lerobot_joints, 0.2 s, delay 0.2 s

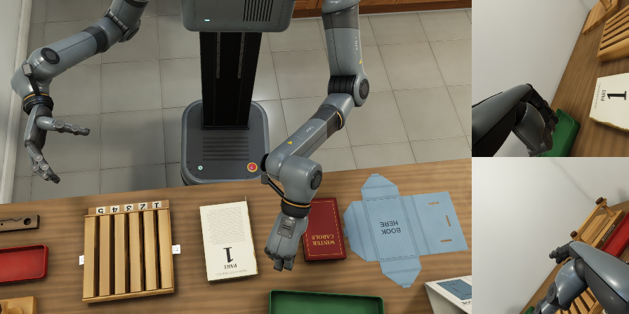R joints -17 19 37 129 86 -55 48, 479 -387 1135, 52 85 -5, 85 -53 -7, 96, tips 17 -13 122, 29 106 123, 6 107 125, -18 107 121. L joints 35 22 -34 92 11 -61 13, 699 89 1007, 33 16 -93, -84 49 -22, 0, tips 24 -43 81, 24 -48 124, 6 -44 75, -13 -40 67. Torso joints 734. Base. Camera 874 -70 1975, -41 6 -91, 3 100 5
{"right_j1.pos": -17.5, "right_j2.pos": 18.8, "right_j3.pos": 37.0, "right_j4.pos": 129.0, "right_j5.pos": 86.1, "right_j6.pos": -55.0, "right_j7.pos": 47.6, "right_grip.pos": 100, "right_thumb_x.pos": 16.8, "right_thumb_y.pos": -12.7, "right_thumb_z.pos": 121.9, "right_index_x.pos": 29.1, "right_index_y.pos": 106.0, "right_index_z.pos": 123.5, "right_middle_x.pos": 5.6, "right_middle_y.pos": 107.0, "right_middle_z.pos": 124.6, "right_ring_x.pos": -18.0, "right_ring_y.pos": 106.8, "right_ring_z.pos": 121.1, "left_j1.pos": 34.7, "left_j2.pos": 22.3, "left_j3.pos": -33.6, "left_j4.pos": 91.9, "left_j5.pos": 10.8, "left_j6.pos": -61.2, "left_j7.pos": 12.9, "left_grip.pos": 0, "left_thumb_x.pos": 23.9, "left_thumb_y.pos": -43.2, "left_thumb_z.pos": 80.8, "left_index_x.pos": 23.5, "left_index_y.pos": -47.8, "left_index_z.pos": 124.1, "left_middle_x.pos": 5.6, "left_middle_y.pos": -43.9, "left_middle_z.pos": 75.1, "left_ring_x.pos": -13.1, "left_ring_y.pos": -40.4, "left_ring_z.pos": 67.1, "t1.pos": 734.4, "forward.pos": 0.0, "left.pos": 0.0, "turn_left.pos": 0.0}

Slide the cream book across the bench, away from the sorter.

{"right_j1.pos": -17.5, "right_j2.pos": 18.8, "right_j3.pos": 37.0, "right_j4.pos": 129.0, "right_j5.pos": 86.1, "right_j6.pos": -55.0, "right_j7.pos": 47.6, "right_grip.pos": 100, "right_thumb_x.pos": 16.8, "right_thumb_y.pos": -12.7, "right_thumb_z.pos": 121.9, "right_index_x.pos": 29.1, "right_index_y.pos": 105.9, "right_index_z.pos": 123.5, "right_middle_x.pos": 5.6, "right_middle_y.pos": 107.0, "right_middle_z.pos": 124.6, "right_ring_x.pos": -18.0, "right_ring_y.pos": 106.8, "right_ring_z.pos": 121.1, "left_j1.pos": 42.5, "left_j2.pos": 23.1, "left_j3.pos": -37.2, "left_j4.pos": 87.1, "left_j5.pos": 23.0, "left_j6.pos": -69.2, "left_j7.pos": 28.7, "left_grip.pos": 0, "left_thumb_x.pos": 23.1, "left_thumb_y.pos": -43.9, "left_thumb_z.pos": 80.9, "left_index_x.pos": 23.5, "left_index_y.pos": -46.8, "left_index_z.pos": 124.1, "left_middle_x.pos": 5.6, "left_middle_y.pos": -43.6, "left_middle_z.pos": 75.1, "left_ring_x.pos": -13.1, "left_ring_y.pos": -40.0, "left_ring_z.pos": 67.3, "t1.pos": 734.2, "forward.pos": 0.0, "left.pos": 0.0, "turn_left.pos": 0.0}
